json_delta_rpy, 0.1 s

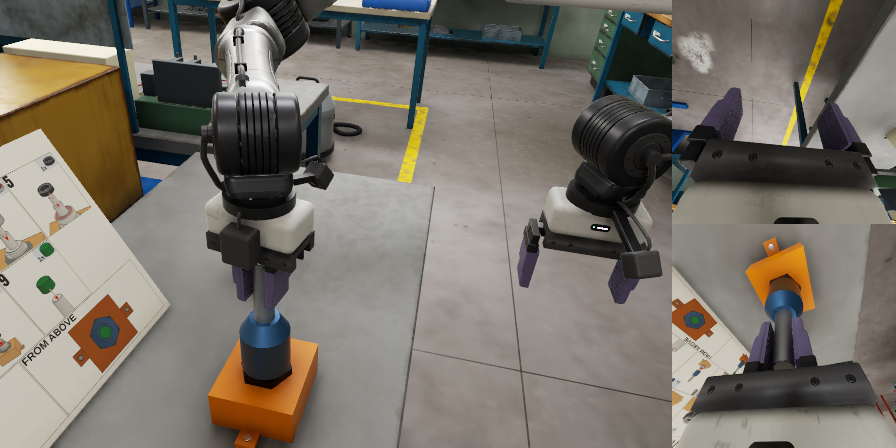R 573 -371 977, 1 0 -100, 16 99 0, 22. L 448 -35 968, 0 0 -100, 0 -100 0, 94. Camera 960 -215 1319, -83 -17 -53, -23 97 4

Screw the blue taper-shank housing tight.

{"right": {"position": {"x": -0.4, "y": -0.2, "z": -0.1}, "rotation": {"roll": 0.1, "pitch": 0.1, "yaw": -11.8}, "grip": 0.00}}
